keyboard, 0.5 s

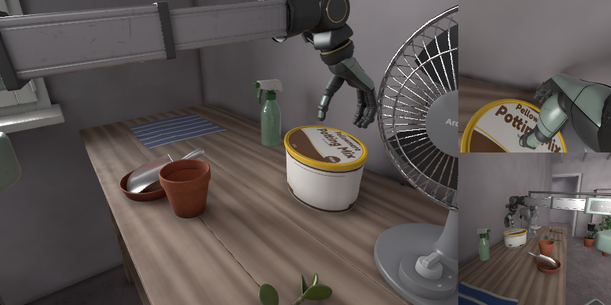R 242 223 659, -22 97 -3, 97 23 12, 74, tips 15 2 124, 21 92 125, 4 91 125, -12 93 122. Camera 390, -2 41 91, 100 6 0

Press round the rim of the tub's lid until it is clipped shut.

> a5 f6 w30 i2 q1 l9 x18 thumb 0 6 0 index 0 -8 0 middle 0 -8 0 ring 0 -8 0
